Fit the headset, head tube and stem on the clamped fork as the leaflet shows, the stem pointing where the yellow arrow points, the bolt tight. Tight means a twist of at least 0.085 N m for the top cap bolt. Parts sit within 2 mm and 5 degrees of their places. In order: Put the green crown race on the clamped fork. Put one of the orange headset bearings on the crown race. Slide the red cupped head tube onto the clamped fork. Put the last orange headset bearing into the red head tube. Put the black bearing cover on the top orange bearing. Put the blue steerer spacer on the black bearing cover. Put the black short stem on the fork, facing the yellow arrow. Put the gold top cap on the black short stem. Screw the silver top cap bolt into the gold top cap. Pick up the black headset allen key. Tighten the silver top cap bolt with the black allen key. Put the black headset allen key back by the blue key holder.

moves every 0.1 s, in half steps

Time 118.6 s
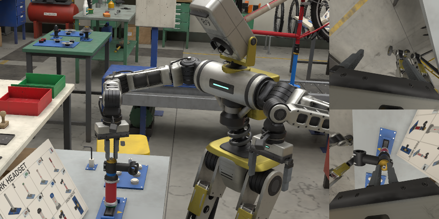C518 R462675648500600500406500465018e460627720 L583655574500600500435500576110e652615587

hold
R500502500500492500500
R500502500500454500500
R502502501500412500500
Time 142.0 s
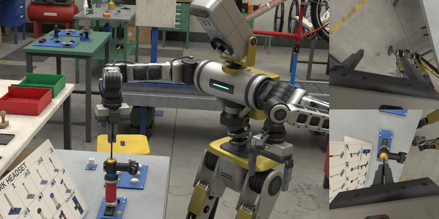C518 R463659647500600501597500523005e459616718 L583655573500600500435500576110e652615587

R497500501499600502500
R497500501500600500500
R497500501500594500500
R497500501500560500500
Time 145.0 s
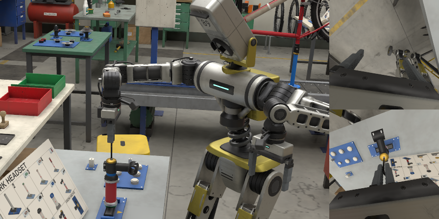C518 R462659648500600500490501400008e458617719 L583655574500600500435500576110e652616587

hold
R498500499498484499500
R498500499498464499500
R498500496498454499497
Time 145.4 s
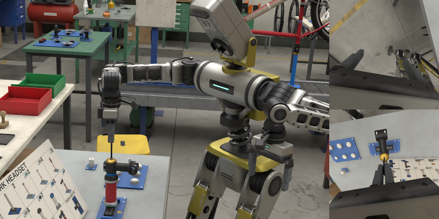C518 R462659649501600501507501400006e458617719 L583655574500600500435500576110e652616587

R498500496499456502497
R498498496499472502500
R498494499
R498490499
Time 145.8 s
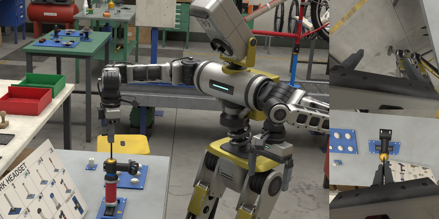C518 R462659648501600501524500403005e458617719 L583655573500600500435500576110e652616587

R498486499
R498484499
hold
R502500501
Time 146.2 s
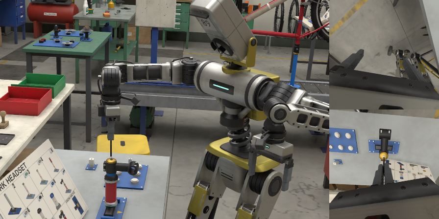C518 R461657648500600500524500403005e458616719 L583655573500600500435500576110e652616587

hold
hold
R502502501500498500500
R497494508e499490509
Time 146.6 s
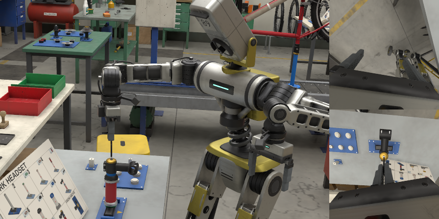C518 R462657648500600500525500403005e458616719 L583655573500600500435500576110e652616587

R493480522500502500500
R486480548500504500500
R476498577501506498500
R469516599501508498500
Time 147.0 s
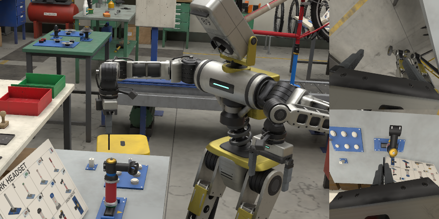C518 R457655660500600500521500402005e458615728 L583655573500600500435500576110e652615587

R467526607500510500500
R467534607500510500500
R467542603500508500500
R469550599501508498500
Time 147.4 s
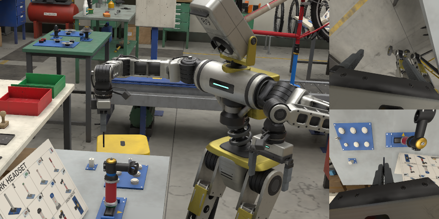C518 R450663683500600500515500401005e461617751 L583655574500600500435500576110e652615587

R469552599501510498500
R468552598502510501500
R468552598502508501500
R470554598500508500500
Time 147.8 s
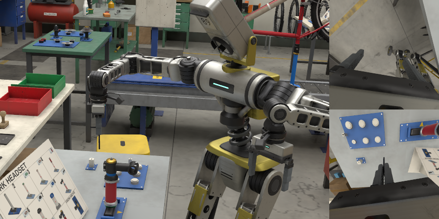C518 R444674704501600500508500400005e470617769 L583655573500600500435500576110e652615587

R469554599500510500500
R468552598500510500500
R468552598500508500500
R470552598500508500500
